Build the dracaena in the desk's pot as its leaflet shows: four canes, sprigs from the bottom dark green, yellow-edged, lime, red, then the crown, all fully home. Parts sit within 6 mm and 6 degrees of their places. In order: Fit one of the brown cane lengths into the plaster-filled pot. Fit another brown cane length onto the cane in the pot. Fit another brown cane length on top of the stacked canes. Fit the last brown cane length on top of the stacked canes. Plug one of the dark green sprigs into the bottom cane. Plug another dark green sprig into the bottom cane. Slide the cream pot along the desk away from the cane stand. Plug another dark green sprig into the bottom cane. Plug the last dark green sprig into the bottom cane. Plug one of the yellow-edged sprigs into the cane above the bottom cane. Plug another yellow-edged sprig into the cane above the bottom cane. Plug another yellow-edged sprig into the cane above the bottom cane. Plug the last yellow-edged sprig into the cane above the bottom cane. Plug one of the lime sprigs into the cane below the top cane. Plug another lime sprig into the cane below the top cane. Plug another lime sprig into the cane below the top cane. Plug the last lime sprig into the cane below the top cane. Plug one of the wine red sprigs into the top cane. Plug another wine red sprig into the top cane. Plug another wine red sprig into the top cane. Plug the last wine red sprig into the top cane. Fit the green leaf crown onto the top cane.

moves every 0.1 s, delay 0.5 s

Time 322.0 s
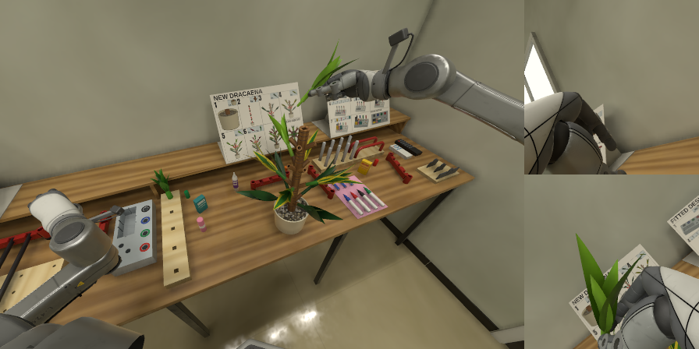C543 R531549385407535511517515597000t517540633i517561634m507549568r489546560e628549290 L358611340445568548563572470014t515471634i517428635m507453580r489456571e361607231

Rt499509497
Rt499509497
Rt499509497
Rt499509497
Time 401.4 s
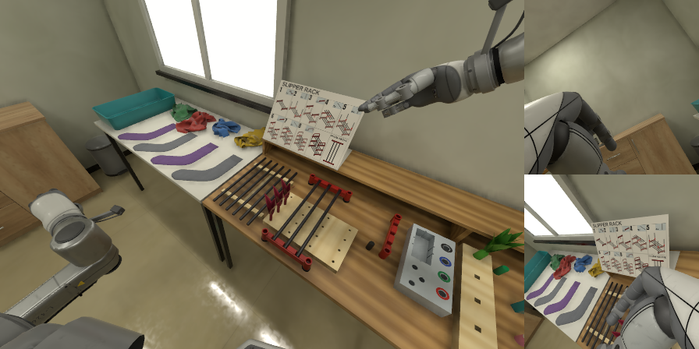C543 R553543351413549501524540589014t515529634i516572636m507547580r489544571e643525260 L359611341445568548563572470014t515471634i517428635m507453580r489456571e362607231

R496547514505498495500
R494550516505498494500e495517518
R494550516505498494500e493515519
R494550516505498493500
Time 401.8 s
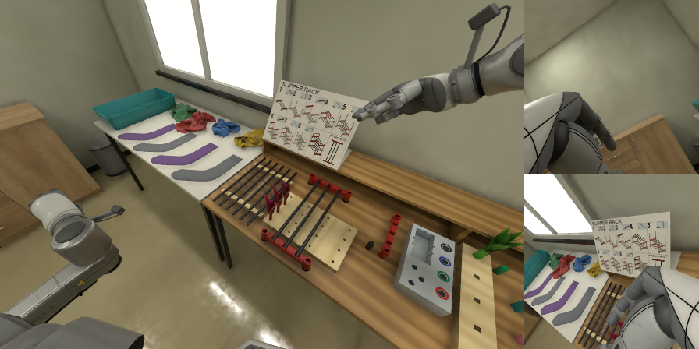C543 R552551354414551501523538590014t515529634i516572636m507547580r489544571e643527262 L358612341445568548563572470014t515471634i517428635m507453580r489456571e362607231

R494551516505498492500
R494551516505498492500
R495551515505498492500
R495550515505498491500
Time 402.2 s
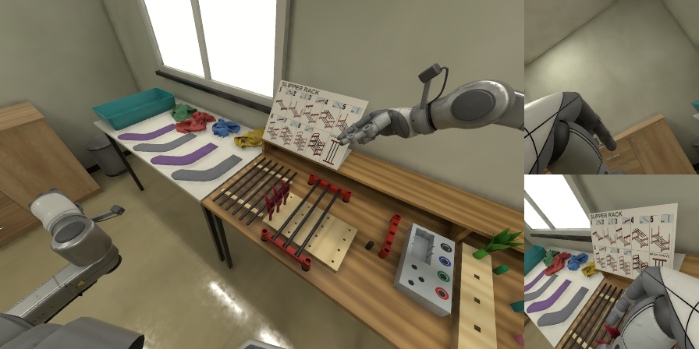C543 R549571361418557501522530593014t515529634i516572636m507547580r489544571e641535268 L358611341445568548563572470014t515471634i517428635m507453580r489456571e362607231

R494551515504498491500
R493551515504498492500e482520523
R492551515505498492500e481520523 Le500500502
R491550515505498492500
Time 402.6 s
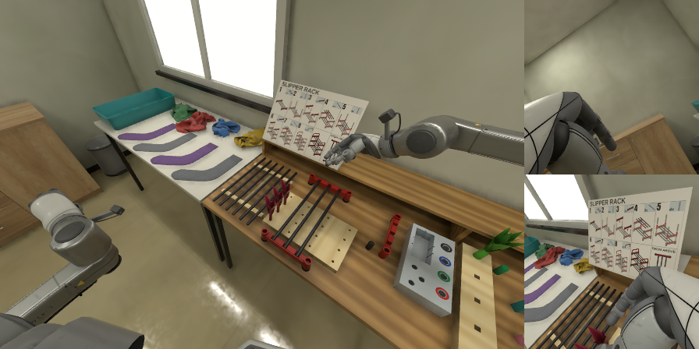C543 R547594368425566502521521595014t515529634i516572636m507547580r489544571e637543277 L358611341445568548563572470014t515471634i517428635m507453580r489456571e362607231

R488550516504499492500
R484547516505499493500
R481546514505499494500
R481538511504499495500
